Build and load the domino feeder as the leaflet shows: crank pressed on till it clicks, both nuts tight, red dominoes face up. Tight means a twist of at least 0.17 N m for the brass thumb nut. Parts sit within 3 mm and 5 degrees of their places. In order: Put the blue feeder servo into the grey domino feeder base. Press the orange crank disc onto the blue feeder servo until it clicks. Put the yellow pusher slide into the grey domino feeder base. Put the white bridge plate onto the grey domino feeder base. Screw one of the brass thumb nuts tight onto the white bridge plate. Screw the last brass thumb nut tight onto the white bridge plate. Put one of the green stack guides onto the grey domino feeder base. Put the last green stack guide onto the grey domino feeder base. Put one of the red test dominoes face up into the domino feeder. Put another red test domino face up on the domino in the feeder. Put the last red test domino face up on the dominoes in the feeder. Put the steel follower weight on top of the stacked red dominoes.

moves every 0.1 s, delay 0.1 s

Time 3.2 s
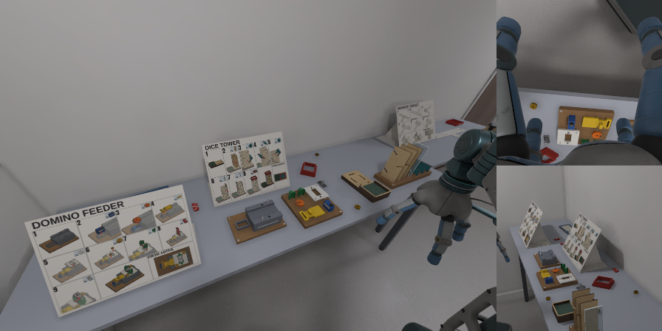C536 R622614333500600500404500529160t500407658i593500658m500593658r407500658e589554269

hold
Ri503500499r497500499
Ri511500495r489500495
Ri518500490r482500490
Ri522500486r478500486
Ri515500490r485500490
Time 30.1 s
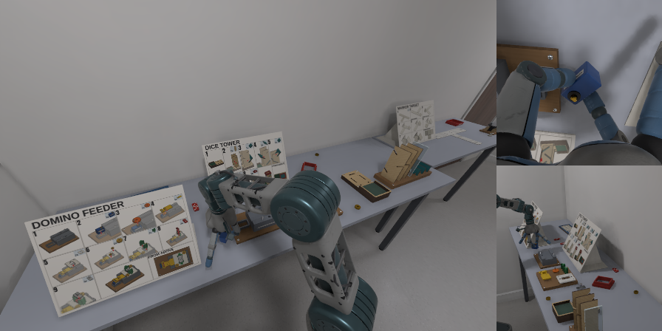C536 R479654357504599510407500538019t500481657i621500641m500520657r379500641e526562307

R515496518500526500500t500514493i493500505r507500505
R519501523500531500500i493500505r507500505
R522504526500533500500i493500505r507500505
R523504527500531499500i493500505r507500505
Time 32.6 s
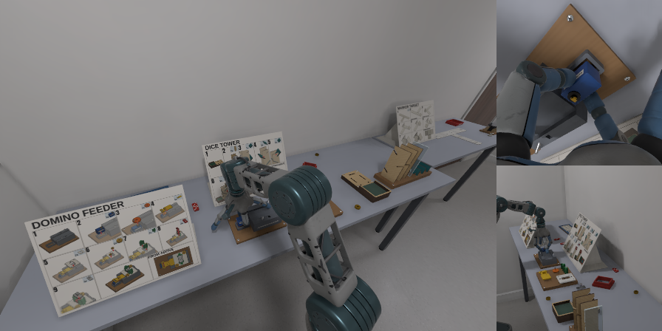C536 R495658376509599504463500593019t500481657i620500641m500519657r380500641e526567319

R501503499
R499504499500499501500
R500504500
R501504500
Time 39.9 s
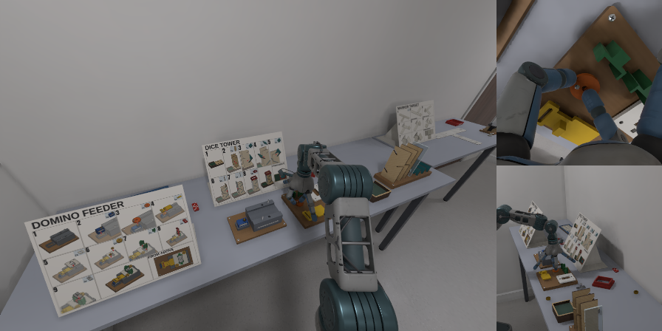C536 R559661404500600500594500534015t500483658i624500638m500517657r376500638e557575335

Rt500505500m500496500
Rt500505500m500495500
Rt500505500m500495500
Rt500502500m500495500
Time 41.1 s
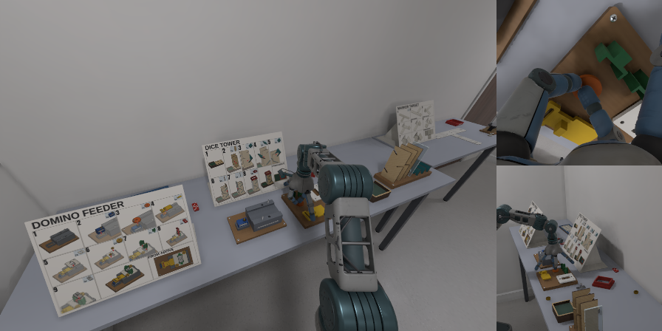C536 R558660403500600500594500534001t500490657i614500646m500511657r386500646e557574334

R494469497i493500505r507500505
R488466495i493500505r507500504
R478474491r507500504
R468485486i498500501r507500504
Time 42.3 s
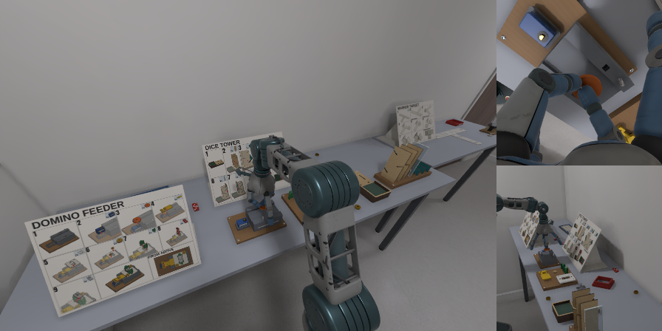C536 R510644383500600500593500536001t500491657i601500654m500511657r402500656e537562318

R460508482500499501500
R472515488
R486520494
R495520498
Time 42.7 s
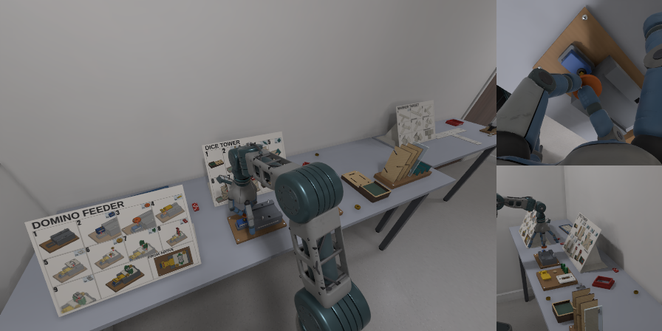C536 R494649376500600500593500537001t500491657i599500655m500511657r402500656e529562315

R499513499
R500504500
hold
R501500500
hold
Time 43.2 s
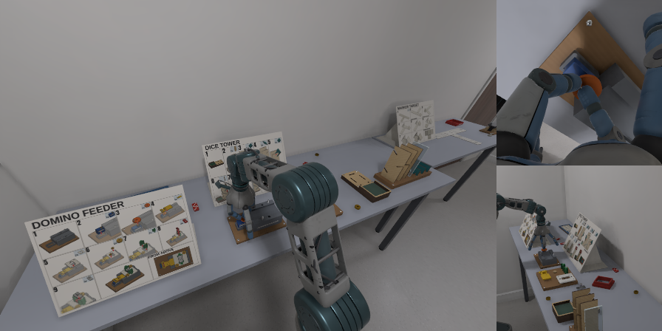C536 R494653376500600500593500537001t500491657i599500655m500511657r402500656e527563317

R500501500500499499500
R500502499500498498500
R500504499
R500504499
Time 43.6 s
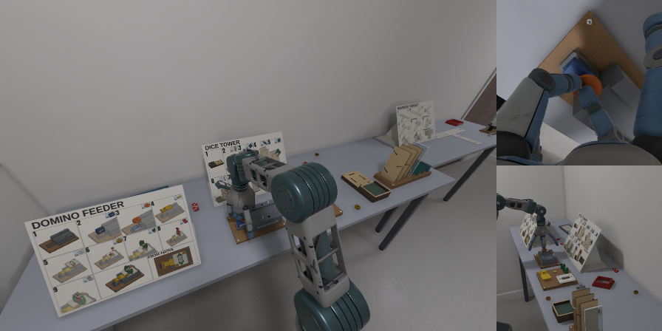C536 R494654376501600500593499538001t500491657i599500655m500511657r402500656e527563317

R501503500
R500503500
R500504500
R500500500
hold
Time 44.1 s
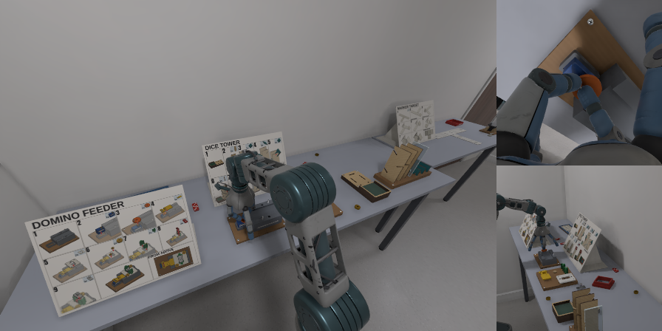C536 R494655376501600501592499538001t500490657i599500655m500510657r402500656e526563317

hold
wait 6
R500499500
hold
hold
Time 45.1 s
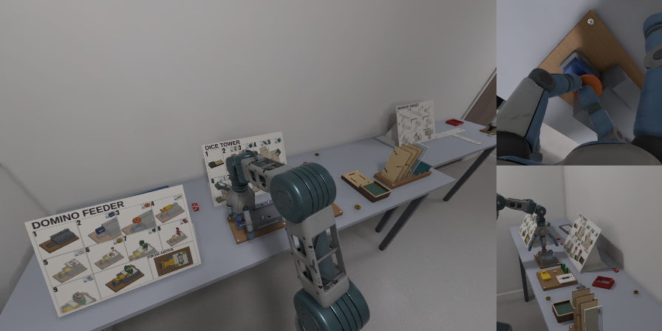C536 R494654376501600500592499538001t500490657i599500655m500511657r402500656e527563317

hold
hold
R499499500
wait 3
R500501500
R501501500
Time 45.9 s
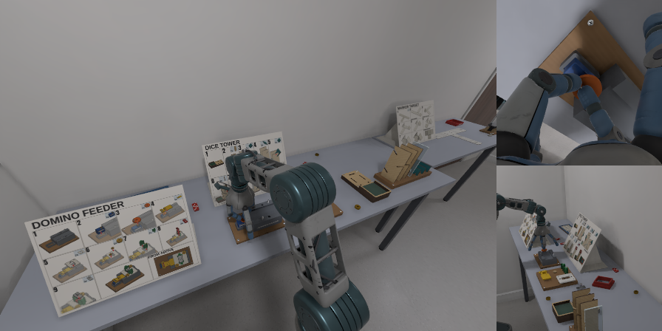C536 R494654376501600500592499538001t500490657i599500655m500511657r402500656e526563317

R501502500
R501502500
R500503500
R500505500
R500500500
hold
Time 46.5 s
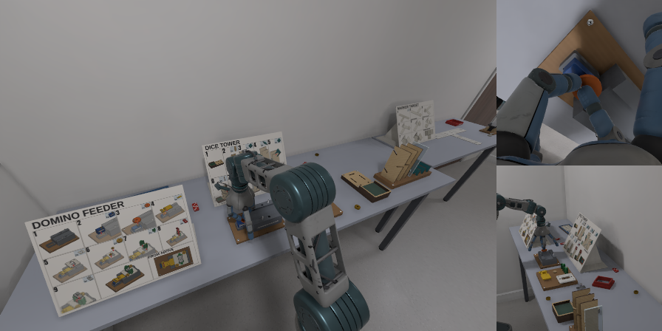C536 R494655376501600501592499538001t500490658i599500655m500510656r402500656e526564317

hold
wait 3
R500499500
R500499499
R500499499
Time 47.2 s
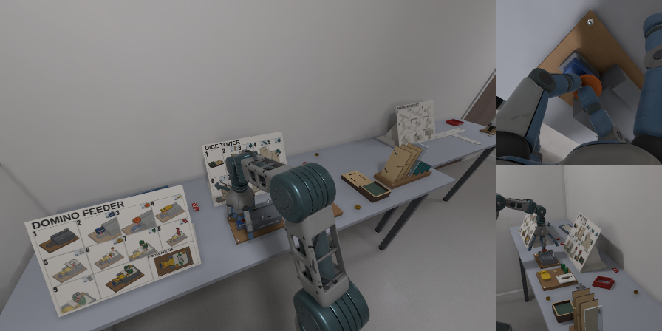C536 R494654376501600500592499538001t500490657i599500655m500510657r402500656e526563317

R500499499
hold
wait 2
R500501500
R500502500
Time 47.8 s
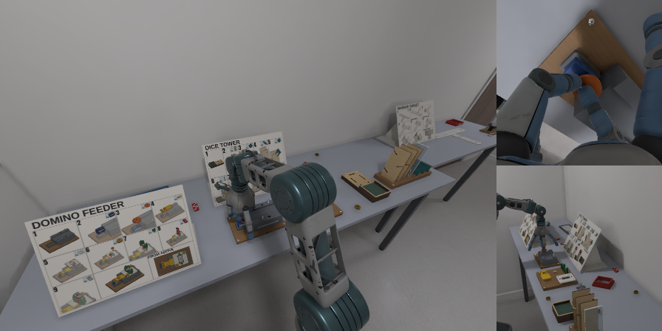C536 R494654375501600500592499538001t500490657i599500655m500510657r402500656e526563317

R500502500
R500502500
R500504500
R500505500
R500500500
hold
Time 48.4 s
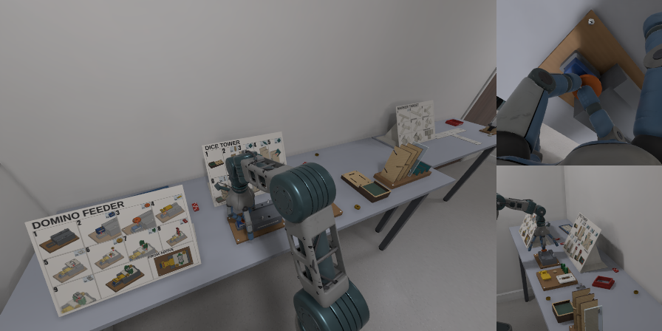C535 R494655376501600501592499538001t500490658i599500655m500510656r402500656e526563317

hold
hold
hold
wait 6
R499501500
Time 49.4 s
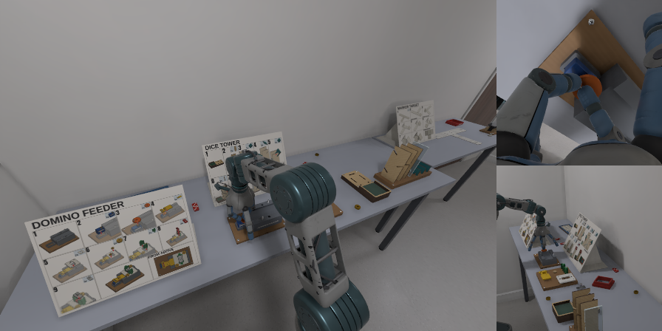C536 R494655375501600500592499538001t500490657i599500655m500510657r402500656e526563317

hold
hold
R500501499t500509495i499500500m500490495
hold
R501501500
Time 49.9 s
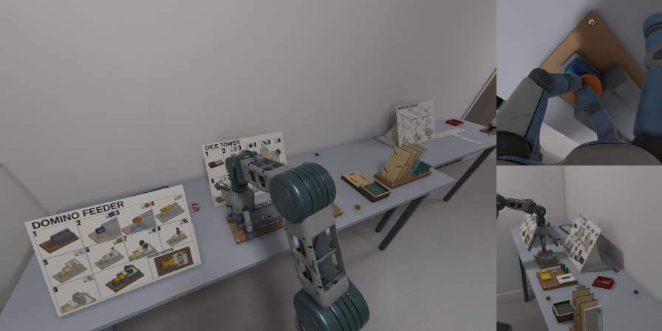C536 R494655375501600500592499538001t500490657i598500656m500510657r402500656e526563317

hold
hold
R501500501
hold
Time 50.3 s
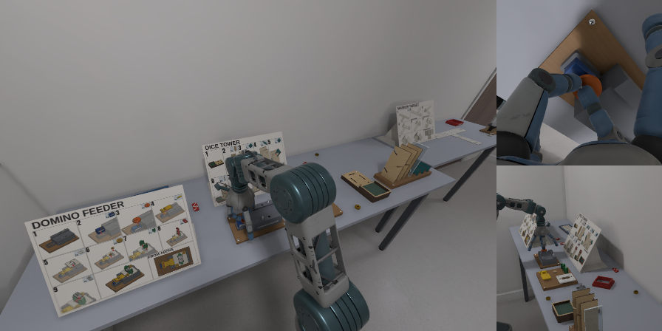C536 R494655375501600500592499538001t500491657i597500656m500510657r402500656e526563317

hold
R500501501
R499501501
R499501500
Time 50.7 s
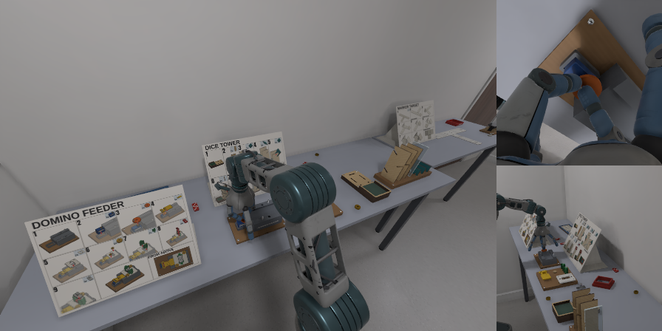C536 R494654376501600500592499538001t500491657i597500656m500511657r402500656e526563317

R499501499
hold
R499501499
hold
R500500499
